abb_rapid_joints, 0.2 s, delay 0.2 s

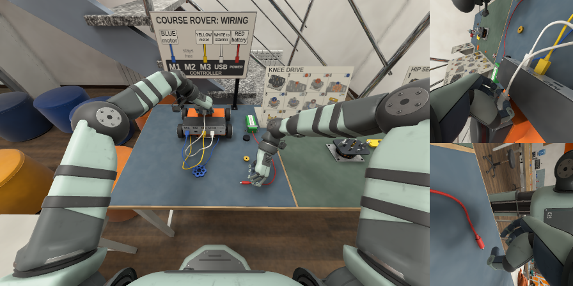R joints 133 17 12 102 -16 -70 -172, 393 -132 54, 2 49 -87, -100 2 -1, 14, tips 14 20 91, 14 58 91, 6 36 62, -8 34 55. L joints 115 6 42 46 13 -52 -106, 672 46 135, 37 5 -93, 6 99 8, 6, tips 16 -26 91, 15 -51 91, 5 -38 53, -9 -36 47. Torso joints 675. Base. Head 0 49. Camera 131 0 546, 66 0 -75, 0 -100 0
T_ROB_R: MoveAbsJ [133.5,17.2,11.8,101.5,-16.4,-70.3,-172.3], vmax, fine, tool0;
T_ROB_R: g_MoveTo 14.2;
T_ROB_R: Set_thumb [14.2,20.3,90.9];
T_ROB_R: Set_index [14.4,57.8,91.5];
T_ROB_R: Set_middle [5.7,36.3,62.5];
T_ROB_R: Set_ring [-8.5,34.1,55.2];
T_ROB_L: MoveAbsJ [114.9,5.7,41.6,46.0,13.0,-52.3,-106.0], vmax, fine, tool0;
T_ROB_L: g_MoveTo 5.8;
T_ROB_L: Set_thumb [16.3,-25.8,90.8];
T_ROB_L: Set_index [15.4,-50.6,91.3];
T_ROB_L: Set_middle [5.4,-37.8,53.0];
T_ROB_L: Set_ring [-8.7,-36.3,46.5];
Set_torso [675.4];
Set_base [0.0,0.0,0.0];
Set_head [0.0,48.7];

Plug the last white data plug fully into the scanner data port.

T_ROB_R: MoveAbsJ [133.3,17.2,11.8,101.3,-16.4,-70.4,-172.3], vmax, fine, tool0;
T_ROB_R: g_MoveTo 14.4;
T_ROB_R: Set_thumb [14.2,20.1,90.9];
T_ROB_R: Set_index [14.4,57.9,91.4];
T_ROB_R: Set_middle [5.7,36.3,62.6];
T_ROB_R: Set_ring [-8.5,34.1,54.7];
T_ROB_L: MoveAbsJ [113.2,4.4,40.9,41.6,12.0,-54.8,-106.7], vmax, fine, tool0;
T_ROB_L: g_MoveTo 0.0;
T_ROB_L: Set_thumb [18.1,-53.5,69.9];
T_ROB_L: Set_index [21.3,-25.4,70.2];
T_ROB_L: Set_middle [5.5,-37.8,53.1];
T_ROB_L: Set_ring [-8.7,-35.5,47.0];
